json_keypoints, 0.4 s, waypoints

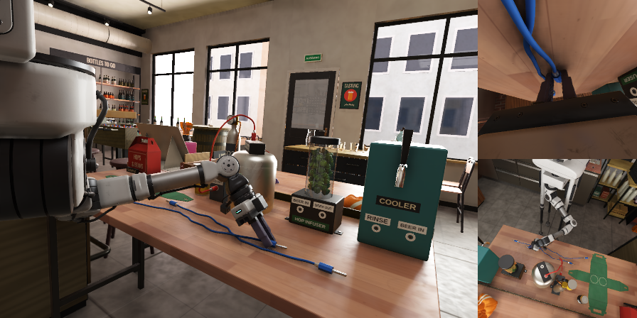R 739 45 16, 20 -59 -78, 95 31 1, 16. Camera 202 -344 327, 71 69 -15, 70 -71 6
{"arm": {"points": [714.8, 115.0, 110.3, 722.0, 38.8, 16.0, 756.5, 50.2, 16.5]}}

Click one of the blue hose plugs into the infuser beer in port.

{"arm": {"points": [708.7, 111.1, 135.5, 734.0, 40.4, 41.3, 751.9, 49.3, 41.5]}}
